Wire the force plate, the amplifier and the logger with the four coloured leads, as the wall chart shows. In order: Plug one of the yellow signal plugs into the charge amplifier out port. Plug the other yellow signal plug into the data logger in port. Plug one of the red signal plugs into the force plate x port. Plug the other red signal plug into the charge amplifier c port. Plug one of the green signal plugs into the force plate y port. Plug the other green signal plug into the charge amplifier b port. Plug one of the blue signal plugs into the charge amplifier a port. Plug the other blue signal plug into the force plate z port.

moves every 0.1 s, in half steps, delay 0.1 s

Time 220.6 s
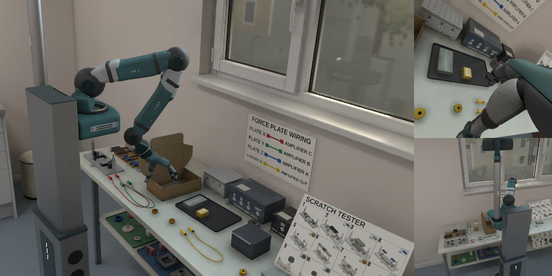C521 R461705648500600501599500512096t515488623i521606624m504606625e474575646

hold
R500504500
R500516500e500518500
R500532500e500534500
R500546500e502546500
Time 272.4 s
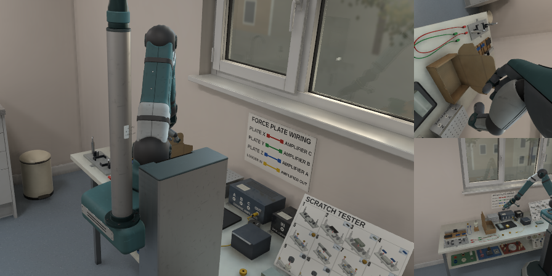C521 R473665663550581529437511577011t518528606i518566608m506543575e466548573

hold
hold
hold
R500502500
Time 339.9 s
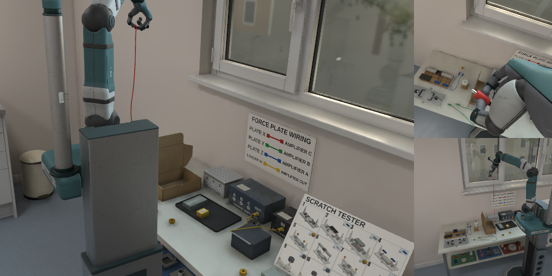C521 R431554698451585519582538544003t518534606i519558607m507545563e414537593

B501500435
R502500500 B501500430
B500500425
R502500500 B499500423
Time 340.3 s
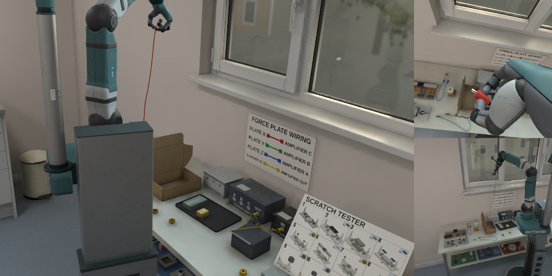C521 R455555694456585528589538525003t518534606i519558607m507545563e417537595

B500500423
B500500424
B500500426
B500500431
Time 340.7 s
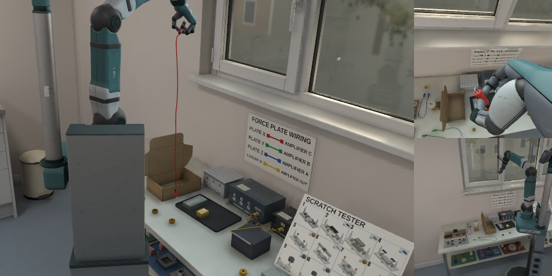C521 R481555683464585538593538504003t519534606i519558607m507545563e420537596

B500500437
B500500445
B500500453
B500500463
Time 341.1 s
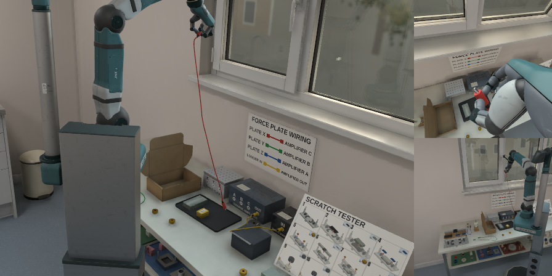C521 R497554671471585544592538488003t519534606i519558607m507545563e423537596

R500500500 B500500473
R498500500 B500500484
hold
hold
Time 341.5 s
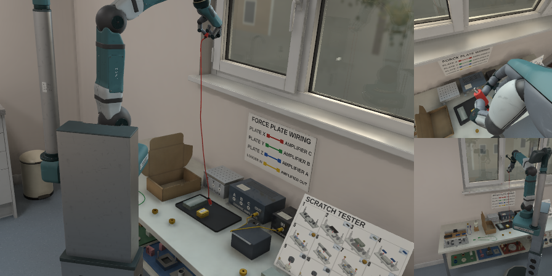C521 R502555667473585545591538483003t519534606i519558607m507545563e424537595

B500500500
hold
hold
hold
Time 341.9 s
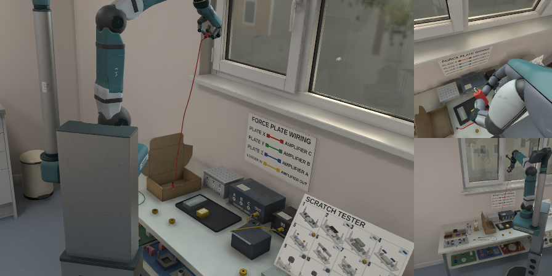C521 R502555667473585545591538483003t519534606i519558607m507545563e424537595

hold
hold
hold
hold
